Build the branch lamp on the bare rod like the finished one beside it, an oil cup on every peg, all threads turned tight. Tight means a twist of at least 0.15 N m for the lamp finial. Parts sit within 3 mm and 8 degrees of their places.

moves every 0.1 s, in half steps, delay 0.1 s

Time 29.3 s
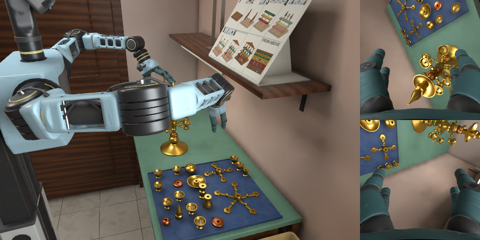C527 R528601460503566575466430563112t519434631i519566631m481566631r481434631e482552357 L477600522549583472420555524112t519566631i519434631m481434631r481566631e375554557

R501528508518500498500 L499498492510544486500
R501528508517500500500 L499498492510544486500e508492499
R501528508517500500500 L499498492510544488500e515492499
R501528508519500500500 L499496490509546488500e515490499
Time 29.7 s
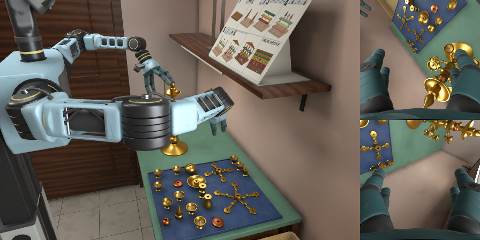C527 R529606462504558582465424555112t519434631i519566631m481566631r481434631e483559356 L477599521547581464434559547112t519566631i519434631m481434631r481566631e376555557

R503528508519502500500 L499494490509546488500e517498500
R503528508518502498500 L498494488508546487500e517498500
R503528508519500500500 L496492489508544487500
R501528508518500498500 L493492487509544488500
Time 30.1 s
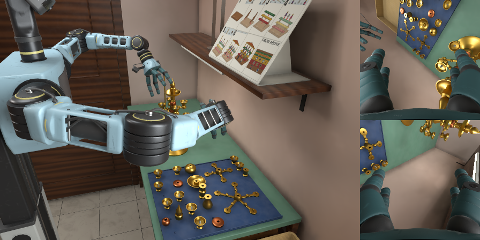C527 R530611464504549587465419547112t519434631i519566631m481566631r481434631e483567356 L477599519542579456454560565112t519566631i519434631m481434631r481566631e378554557

R501528508519500500500 L496490489510544488500
R501528510517500500500 L495492487510546488500
R503528508517500500500 L493490487510546486500
R503528508519500500500 L493488486508546487500
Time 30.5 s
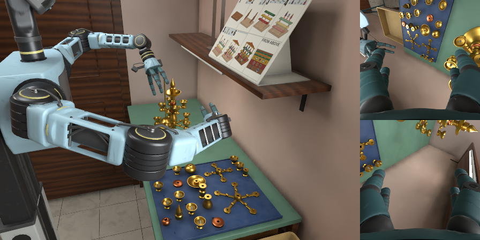C527 R531616466504539592464415538112t519434631i519566631m481566631r481434631e482576357 L476598517535579450477559578112t519566631i519434631m481434631r481566631e381553557

R501528508518502498500 L491486486509544488500
R501526510518502498500 L491486486509544488500
R501526508518502498500 L491486486509544488500e524486496
R503526508517500500500 L491486486509542488500
